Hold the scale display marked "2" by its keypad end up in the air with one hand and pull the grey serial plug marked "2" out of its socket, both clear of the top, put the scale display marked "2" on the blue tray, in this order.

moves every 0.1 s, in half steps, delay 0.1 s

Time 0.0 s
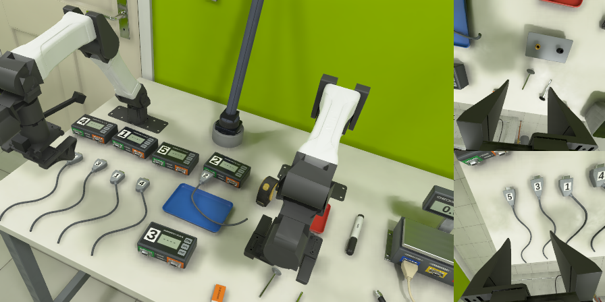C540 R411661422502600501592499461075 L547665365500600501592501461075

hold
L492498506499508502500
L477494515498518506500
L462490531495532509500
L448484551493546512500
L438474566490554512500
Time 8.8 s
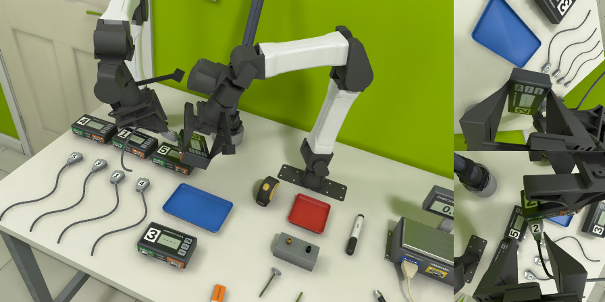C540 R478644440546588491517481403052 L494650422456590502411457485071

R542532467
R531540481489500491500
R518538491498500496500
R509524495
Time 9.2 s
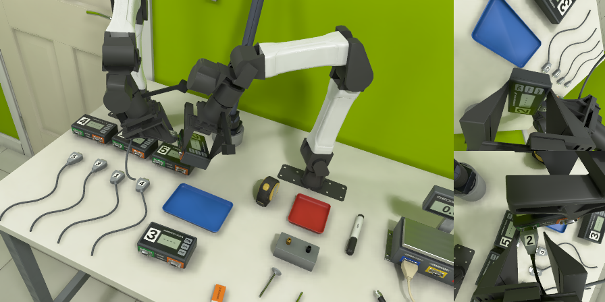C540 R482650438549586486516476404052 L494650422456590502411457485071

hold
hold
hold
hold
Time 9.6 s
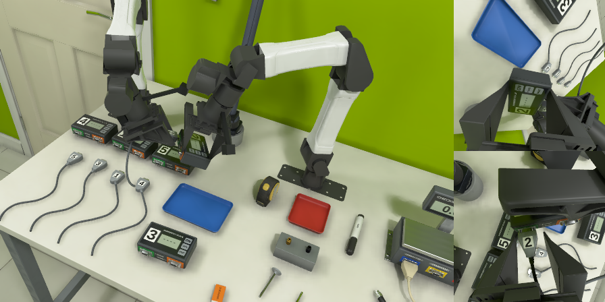C540 R483651437549586485515475404052 L494650422457590502411457485071

hold
hold
R506510502504500498460
R506510502504500498460
R506510502504500498460
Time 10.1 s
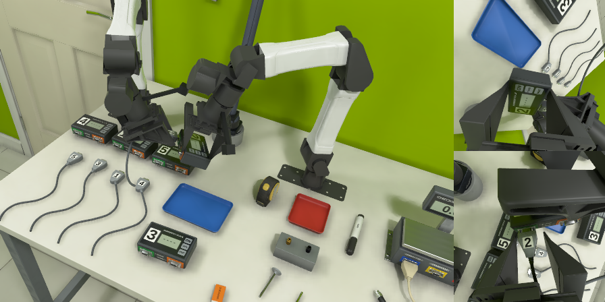C540 R483651437549586485515475405036 L494650422456590502411457485071

R506508502504500498490
R504508501503500500490 L481478495498500509500
R498510496503498503490 L506494499498502496500
R490510490502496507500 L535512505501504480500
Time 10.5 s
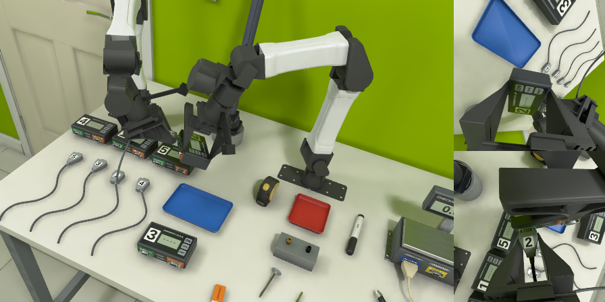C540 R483651437549586485515475404030 L494650421457590502411457485071

R483508486504488511500 L563528508502504466500
R477504481503484518500 L592540511505506453500
R470502480501484521500 L621550514505506440500
R464502478495490522500 L645560518507508428500
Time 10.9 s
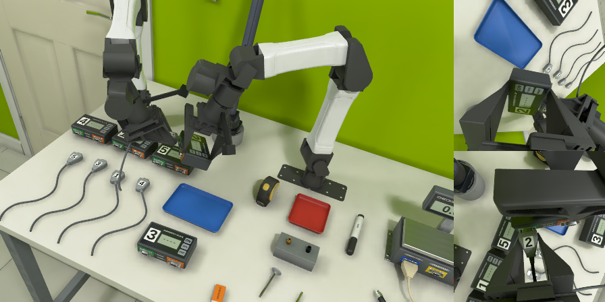C540 R482652436549587491520479404030 L495651422459591502410460485071

R458502479488506521500 L667566523509510417500
R455500476482522519500 L685572527511510408500
R453498472475536515500 L695572528511510405500
R453498472470550512500 L700572527510510402500
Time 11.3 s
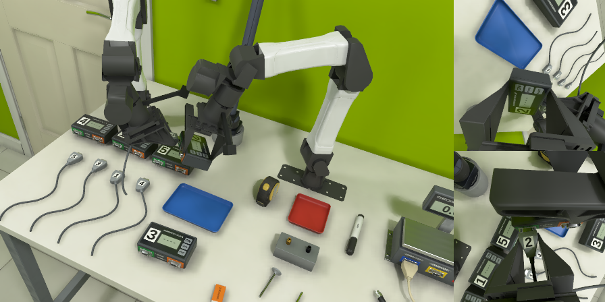C540 R482652435548587493523479405030 L496651422460592502409461485071

R454494468467558509500 L700570527
R454494465468560507500
R455494458471556507500
R454496455476548511500 L698566520508508405500
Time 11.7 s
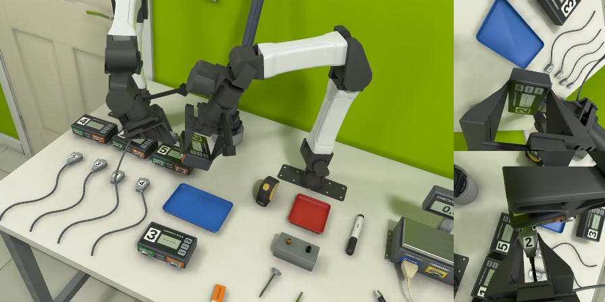C540 R482652437549584478507471405030 L496652423461592504408462486071

hold
hold
R488502480
hold
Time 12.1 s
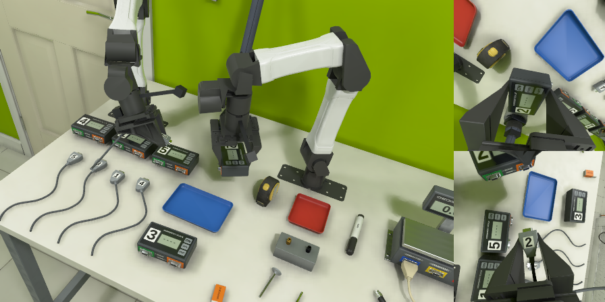C540 R477651432540583463492463408030 L520660425500600508401501487071

R492502491496506502500
hold
hold
R494502495
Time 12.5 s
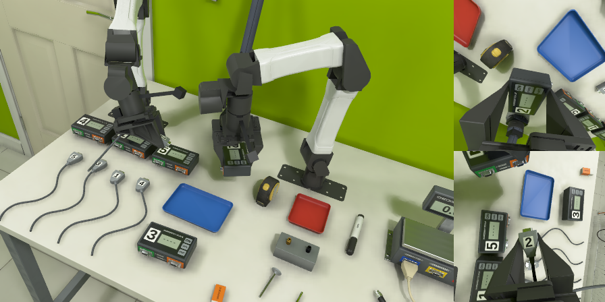C540 R477651432540583461491462408030 L521660426501600508401502487071

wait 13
R499510494503504497500 L485496496503490503500
R505518491508504491500 L472496490506476508500
R512534492517506486500 L461492481510460510500
R519552490524506481500 L450488469510448516500
R519566492531506479500 L447486464510442519500
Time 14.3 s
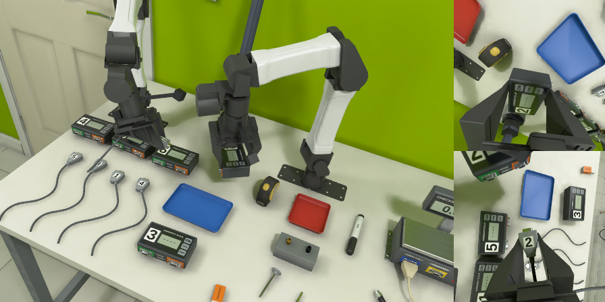C540 R477653431541584464489465407030 L519661424500599510402502479070

R518570494531506479500 L448488463510438519500
R515570491529506480500 L449492461510438519500
R513570490524506481500 L449496461510438519500
R512570492520506485500 L448498463512438520500
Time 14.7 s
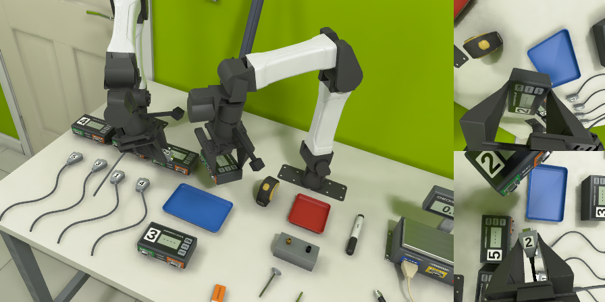C540 R479664431546585476485481403030 L514660418490599512412497453070

R511568493516506487500 L448502465512438520500
R509562495512504489500 L451512468513440519500
R508558494 L456522472512440517500
R506554492504502493500 L456530472514440517500
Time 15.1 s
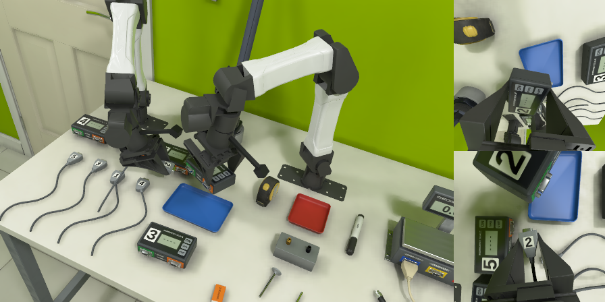C540 R480674431549586483483491402030 L510662412482598513428495431071

R505552494 L456534472513440519500
R504548495501502493500 L459544471513442519500
R503544500 L463554472513448519500
R502536504502502494500 L468562476510460516500
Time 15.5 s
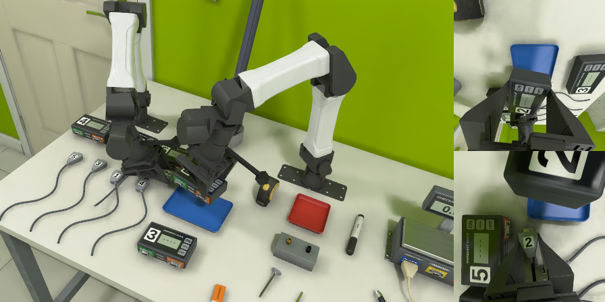C540 R481682431550585485483493402030 L506666408473596511448495414071

R501528506504502495500 L474568481508474512500
R501528506506502499500 L484566492506484508500
L495560503506492502500
L502548507505496497500
